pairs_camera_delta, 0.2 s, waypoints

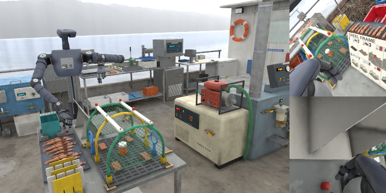R -687 277 1868, -8 99 -14, 96 4 -27, 16, tips 15 25 124, 15 69 125, 6 44 74, -10 40 66, -21 39 59. L -401 -138 1915, 3 96 29, -13 -29 95, 38, tips 15 -21 124, 24 -73 125, 7 -73 125, -10 -40 66, -21 -39 60. Base. Camera 829, -3 -96 -29

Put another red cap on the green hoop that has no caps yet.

R: position x=+0 y=+17 z=+5 rotation rx=-0.1 ry=+0.1 rz=+0.0 grip=+2 thumb thumb_x=-1 thumb_y=-2 thumb_z=+0 index index_x=+0 index_y=+1 index_z=+0 middle middle_x=+0 middle_y=-1 middle_z=+1 ring ring_x=+0 ring_y=+0 ring_z=-1 little little_x=+0 little_y=-1 little_z=+0 | L: position x=+0 y=+0 z=+0 thumb thumb_x=+0 thumb_y=+0 thumb_z=+0 index index_x=+0 index_y=+1 index_z=+0 middle middle_x=+0 middle_y=+0 middle_z=+0 little little_x=+0 little_y=+0 little_z=-1 | base forward=+0 left=+0 turn_left=+0.0
